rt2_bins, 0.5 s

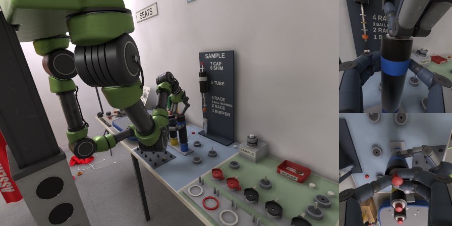R 570 42 239, 3 -1 -100, -99 12 -4, 10, tips 0 -15 129, 12 12 130, -12 13 130. L 565 43 191, 87 -50 0, -50 -87 0, 41, tips 0 28 144, 12 -30 146, -12 -30 146. Base. Camera -128 -654 624, 62 71 -34, 72 -69 -12

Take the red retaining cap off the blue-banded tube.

0 127 128 145 128 128 128 255 128 125 132 128 129 129 128 129 129 128 128 128 128 128 128 200 128 128 128 128 128 128 128 128 128 128 128 128
